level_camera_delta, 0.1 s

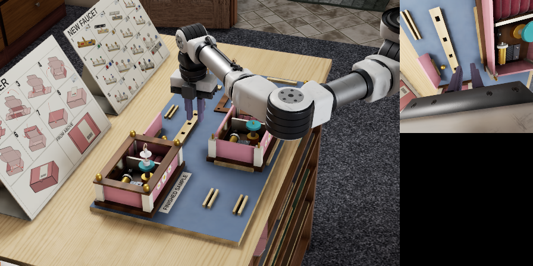R -35 955 1446, 1 100 0, 94 -1 -35, 19. Base. Camera 1060, -1 57 82, 100 2 0

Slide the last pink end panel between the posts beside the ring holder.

R442502514500500501500 B500500500
